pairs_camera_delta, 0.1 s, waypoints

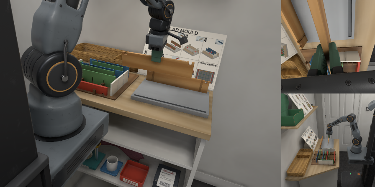R 66 -146 807, -4 83 56, -32 52 -79, 9. Base. Camera 415, 11 -88 -46

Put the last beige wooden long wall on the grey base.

position x=+49 y=+41 z=-46 rotation rx=-2.2 ry=-0.5 rz=+1.0 grip=-9 | base forward=+0 left=+0 turn_left=+0.0
